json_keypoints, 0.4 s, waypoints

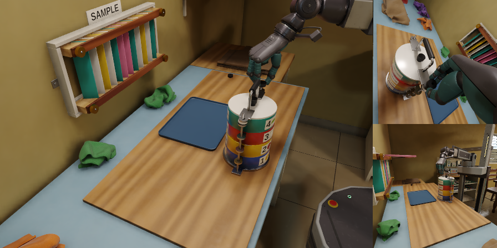R 669 47 237, 0 0 -100, 92 38 0, 18, tips 16 30 122, 24 65 123, 7 62 123, -8 29 64, -17 31 56. Base. Camera 817 840 640, 8 -81 -58, -100 -9 -2
{"arm": {"points": [669.2, 46.8, 356.8, 651.5, 39.7, 236.8, 686.5, 54.2, 236.8], "thumb": [15.7, 30.3, 122.1], "index": [23.8, 64.6, 123.1], "middle": [6.8, 61.7, 123.3], "ring": [-7.8, 28.8, 64.0], "little": [-16.8, 31.3, 56.5]}, "base": [0.0, 0.0, 0.000]}

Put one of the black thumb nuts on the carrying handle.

{"arm": {"points": [669.0, 48.0, 347.3, 657.4, 47.3, 227.4, 679.2, 47.8, 227.3], "thumb": [17.7, 51.3, 114.1], "index": [22.8, 53.6, 120.0], "middle": [5.7, 48.6, 117.3], "ring": [-8.6, 28.1, 63.2], "little": [-16.6, 30.5, 57.6]}, "base": [-0.1, -0.4, 0.001]}
